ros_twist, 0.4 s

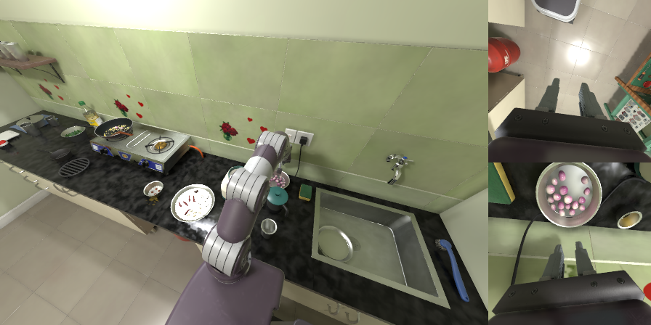R 16 -784 171, 3 -46 -89, 95 28 -11, 25. L 389 220 205, 7 1 -100, -11 99 0, 39. Base. Head -69 46. Camera -30 -77 867, 25 -65 -72, -93 -36 0

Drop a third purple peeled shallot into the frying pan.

right_twist: {linear: {x: 0.011, y: -0.041, z: -0.185}, angular: {x: 0.30, y: -0.10, z: 0.02}}
right_gripper: {position: 0.025}
left_twist: {linear: {x: 0.000, y: -0.001, z: 0.000}, angular: {x: 0.00, y: 0.00, z: 0.00}}
left_gripper: {position: 0.039}
cmd_vel: {linear: {x: 0.000, y: 0.000}, angular: {z: 0.000}}
head: {pan: 0.00, tilt: 0.00}
